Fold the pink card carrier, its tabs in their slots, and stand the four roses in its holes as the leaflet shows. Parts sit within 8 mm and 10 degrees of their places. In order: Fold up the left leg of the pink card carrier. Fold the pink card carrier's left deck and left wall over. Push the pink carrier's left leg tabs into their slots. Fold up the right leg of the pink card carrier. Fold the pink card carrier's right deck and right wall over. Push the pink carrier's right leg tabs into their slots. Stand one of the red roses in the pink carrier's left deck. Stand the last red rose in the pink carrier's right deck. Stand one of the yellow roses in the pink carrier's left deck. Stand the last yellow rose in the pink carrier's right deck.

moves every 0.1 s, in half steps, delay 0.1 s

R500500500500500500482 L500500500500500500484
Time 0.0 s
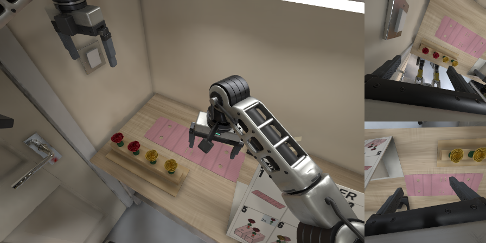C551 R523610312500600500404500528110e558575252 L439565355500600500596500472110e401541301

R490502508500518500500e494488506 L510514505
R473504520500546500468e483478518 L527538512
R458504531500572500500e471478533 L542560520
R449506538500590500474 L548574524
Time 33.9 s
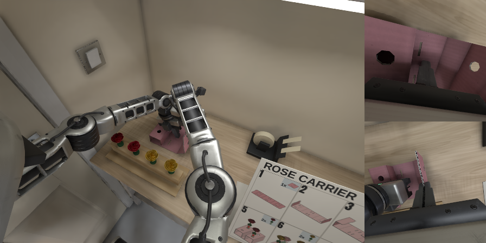C551 R511635352518597517589491456002e514581272 L497663361530595490585469457000e430597317

R560556472498500497500
R555562475490500483500
R540558481487500473500
R530550487485500470500
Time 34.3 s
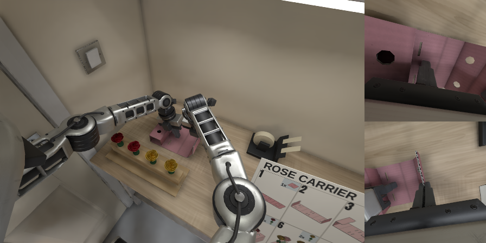C551 R521645347520597516589489456002e525584268 L497663361530595490585469457000e430597317

R515546494486500471500
R508544498486500476500
R503538501490500483500
R500532500494500490500
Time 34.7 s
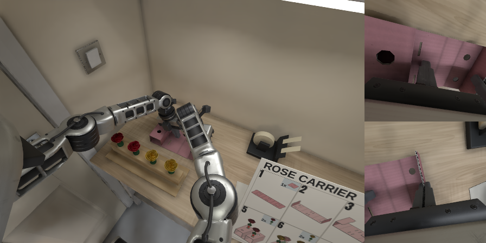C551 R526654345540592506584466458002e515590272 L497663361530595490585469457000e430597317

R498522501497500495500
R498512501498500501514
R491508505501500506510
R486508508505500513512
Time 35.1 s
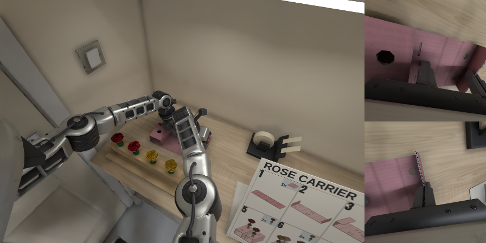C551 R526657345544590504583461459009e510594273 L497663361530595490585469457000e430597317

R481508511506500522500
R480508509506500531507
R478508510508500534500
R480506509508502534500
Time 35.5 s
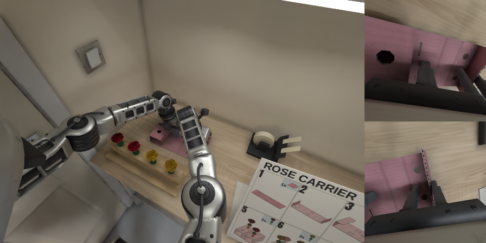C551 R523658346531595508587475457030e514593272 L497663361530595490585469457000e430597317

R480506509507500533500
R483508507506500534504
R488508507507500535500
R491508505508500534500
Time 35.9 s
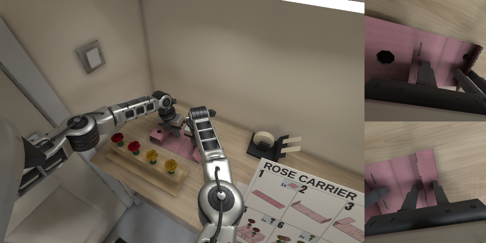C551 R520658347508599513590499456035e520593269 L497663361530595490585469457000e430597317

R493508504508498534500
R493510504508498534496
R495510503508498534500
R497510502507498533481
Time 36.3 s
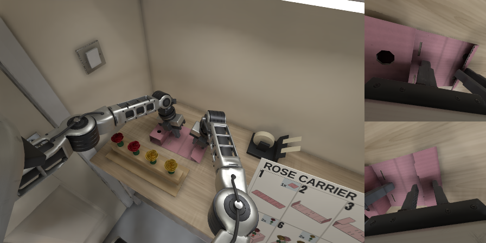C551 R520659348483597518587523457032e526597266 L497663361530595490585469457000e430597317

R503512498503498521500
R507512496500498507486
R515508494494500490500
R520500491489500476500
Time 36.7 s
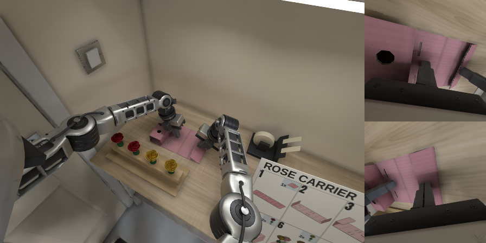C551 R521661347469593521583537459000e528599265 L497663361530595490585469457000e430597317

R533496485487500473500 L501512497500500500500
R538496482486500476500 L501510497
R538504482490500483500 L497496499498500501500
R533512485493500488500 L495476499495500503500e497480502
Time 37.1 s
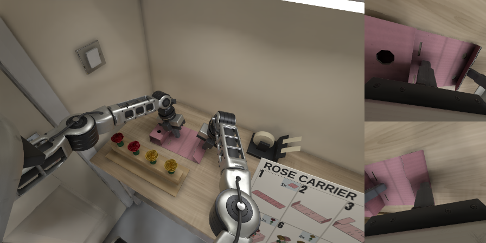C551 R527659344486598512588518457000e526596267 L497663361530595491585469457000e429597318

R520516491 L493444495493502504500e497464506
R505518497501500497500 L487422494491504505500e500454507
R500512500 L464434505494502513500e496460505
L446460518499502519500
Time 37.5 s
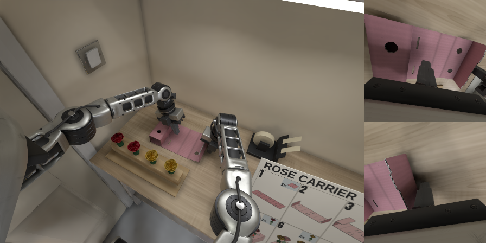C551 R532663342491599510589512456000e527597266 L495652360527595485585470457000e429590319

L440488523499502514500
L444510523
L466524517
L490528506
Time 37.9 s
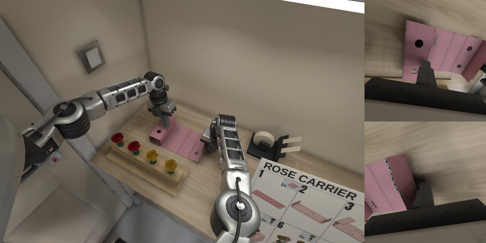C551 R532663342491599510589512456000e527597266 L483648365517597484587478457000e425588321

L502518499
hold
hold
R493502504501500502500
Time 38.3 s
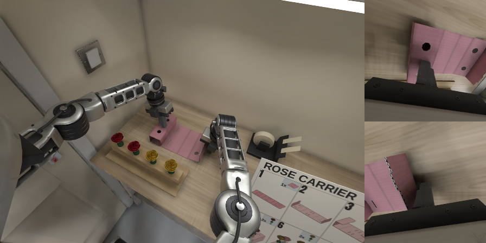C551 R532663342491599510589512456000e527597266 L481651366518597484587477457000e424589321

R486498508502500503500
R484482509501500506500
R484466509502498508500
R481464511503498510500
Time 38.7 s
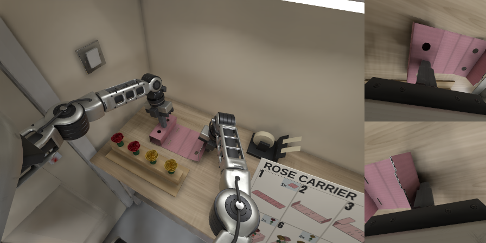C551 R529660343488599511589515456000e526596266 L481651366517597485587478457000e424589321

R476472511503500510500
R471486514
R466500517503500501500
R458506520504500500500
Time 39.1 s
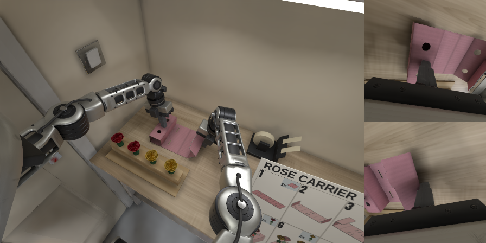C551 R524655345484598513588520457000e526594267 L481651366517597485587478457000e425589321

R460506519504500500500
R465498516505500504500
R471492514504500511514
R473492513506500518510
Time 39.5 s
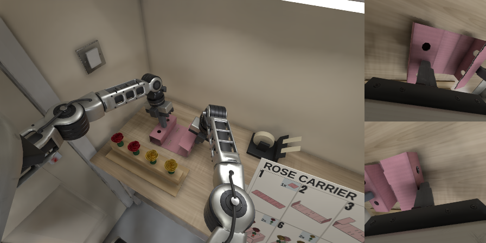C551 R517654349482597517587523457000e524594268 L481651366517597485587478457000e425589321

R475496512508500521524
R482506508511498526500
R485514506513498530529
R487518505513500530500
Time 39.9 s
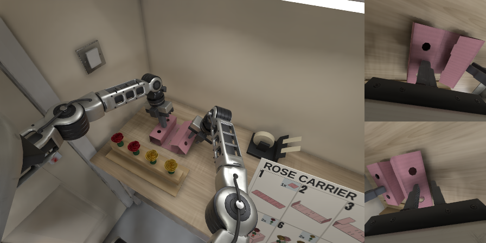C551 R514653351466591523582541460039e525595267 L481651366517597485587478457000e425589321

R487518505513500530497
R485512506510500522500
R483506507508500514494
R475498512503500505500
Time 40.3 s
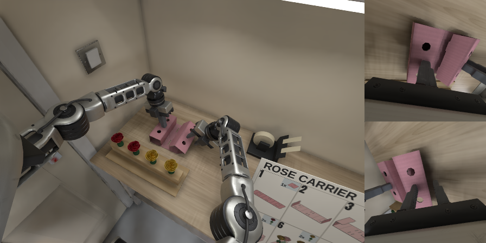C551 R512655352450581531573558464031e528601264 L481651366517597485587478457000e424589321

R471492514498500497503
R471486514498500492500
R471488514498500492500
R470492513498500492500
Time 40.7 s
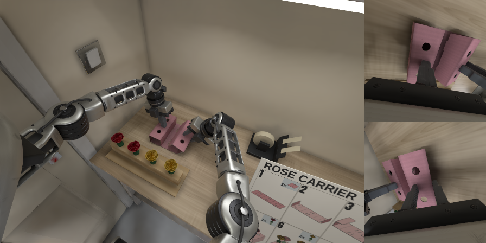C551 R507653354453583531574556464035e526600266 L481651366517597485588478457000e424589321

R470494513498502492504 L502510496
R469500514500502496500
R470504515503502498500
R471506514503500498500
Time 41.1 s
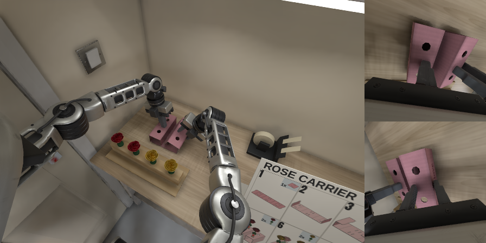C551 R502651356457585530577552462040e522597268 L481651366517597485587478457000e424589321

R475508512501500497500
R483508507
hold
R502508499499500494500
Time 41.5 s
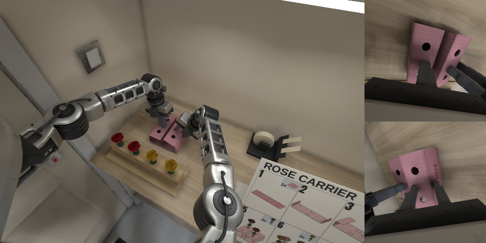C551 R499651358459586531578551462039e519597269 L481651366517597485587478457000e424589321

R509508495496500489500
R515506494493500488500
R515506494494502490500 L502508496
R510504497498502492500 L502492496
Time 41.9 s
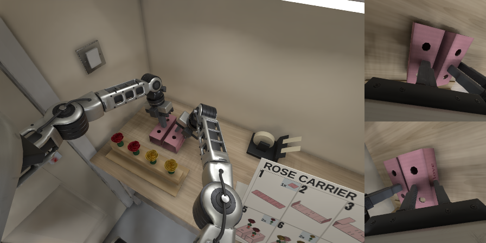C551 R500652357466590528581543461039e518596270 L481651366518597485587478457000e424589321

R506504499 L501476497
L495474507
L489486518502498499540
L490500515505498504540
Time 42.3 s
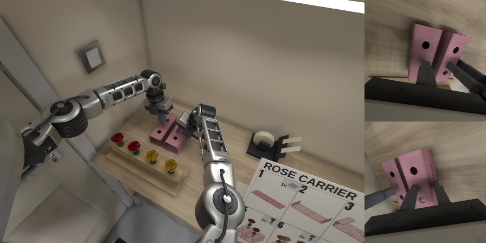C551 R501652357468590528582541460039e520595269 L481647367518597485587477457000e424587321

L492508507507500508540
L498506501505500504538
L499502503501500502500
hold
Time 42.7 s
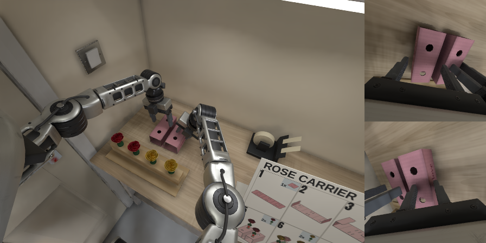C551 R502652357468590528582541460039e520595269 L479648368514598488588482457078e424587321

L502502499
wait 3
L500502500
hold
hold
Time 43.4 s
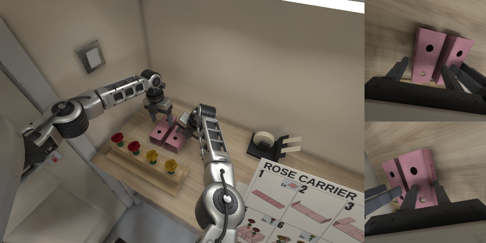C551 R502652357468590528582541460039e520596269 L479648368514598488588482457078e424587321

hold
R501502502499498498500 L501526497501498502500
R503502501 L501550497505498504500
L502556499505498504500
L503548501504498502500
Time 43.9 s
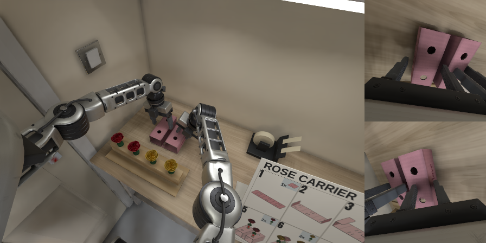C551 R502652357468591527582541460039e518595270 L479654368513599489589484457078e424590321

L500534500504500502500
R500502500 L500516500504500502500
R500506500 L502508499502500499500
R500510500 L502506499497500495500
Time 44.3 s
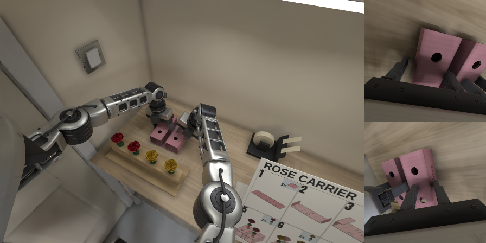C551 R502652357468591527582541460039e518595270 L480661368511599492590487457078e426593320

R498510501 L504504500496500493500
L508504498497500495500
L508502498
L510502497
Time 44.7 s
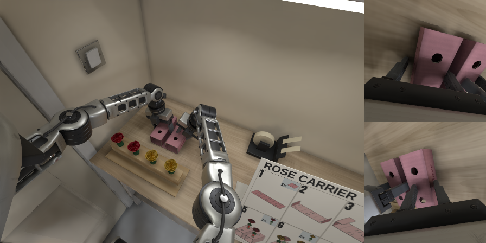C551 R502653357468591528582541461039e518596270 L480661368514599491589483458077e425594320

L510502497
L511502496
L513502495
R498510501
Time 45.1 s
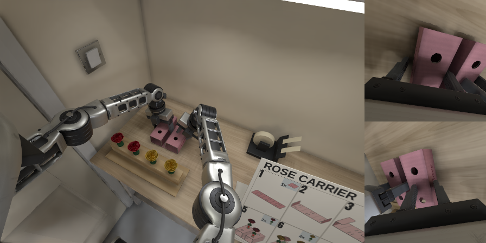C551 R502653357468591528582541460039e518596270 L481661367514598490589483458076e426595320

R498512501 L506504499500500500500
R498516501 L500502500502500503500
R498518501501500497500 L497496502505500509500
L493486504505500513500
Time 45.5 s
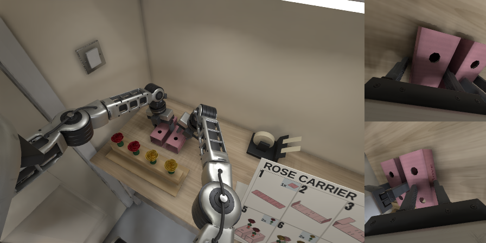C551 R502653357468590528582542461039e518596270 L481661367514599491589484458077e426594320

R500520500499500498500 L492452507500500507500
R500518500 L494426506496502500500e495456507
R500506500 L498448504495502499500
R498496501496500498500 L500484500497500499500
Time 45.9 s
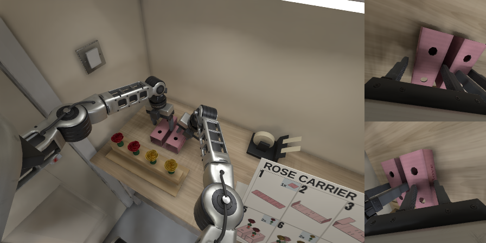C551 R502653357467590529582542461040e519596269 L480651368509599492590489457078e426588320

R498494501
hold
hold
hold
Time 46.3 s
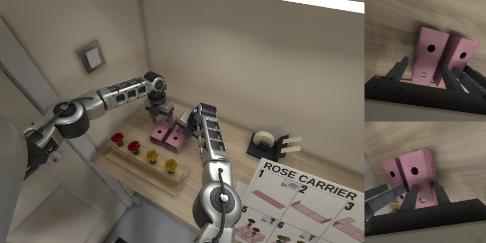C551 R502652357468591527582541461039e518595270 L479649368509599491590488457078e426587320

hold
hold
R502502499 L503520501498500497500
R502504499500502500500 L504540502498502492500
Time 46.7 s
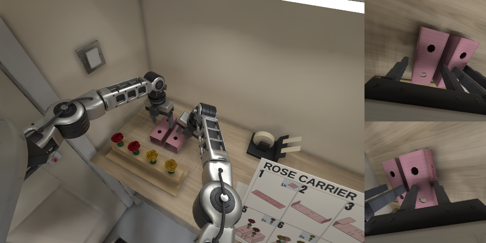C551 R502652357468591527582541461039e518595270 L479649368509599491590488457078e426587320

L503550501501502495500
L501548502504500500500
L500534500505500504500
R500502500 L502516499
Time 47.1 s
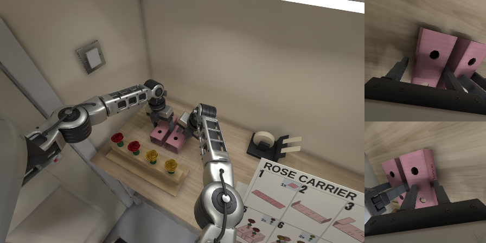C551 R502652357468591528582541460039e519596270 L480659368512599491589485457078e426593320

R498506501 L502508499499500498500
R498510501 L503506498497500495500
L504504500497498495500
R500508500 L506504499497500495500
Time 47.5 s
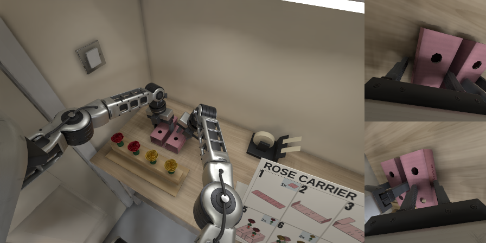C551 R502653357468591528582541460039e519596270 L480661368513599491589485456077e426594320

R499508498499500498500 L508502498500500496500
L510502497
L511502496
L513502495
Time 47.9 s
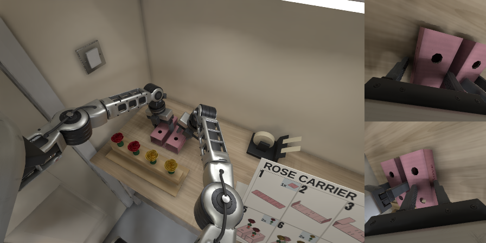C551 R502653357468591528582541460039e519596270 L481662368515598491588482457076e425594320

L513502495
R496510500 L513502495
R496514500 L505502497501500502500
R496518500 L498502501502500503500
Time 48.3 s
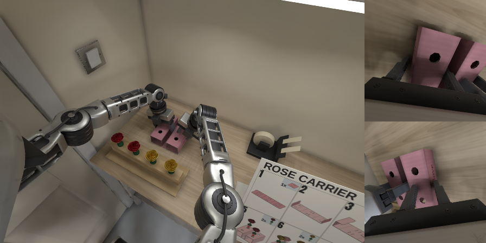C551 R502653357468591528582541460039e519596270 L482662367515598491589482457076e426595320

R497520499 L493496504503500510500
R497522499499500498500 L491484505505500513500
L492450507501502506500
R497520499 L494428506494502501500
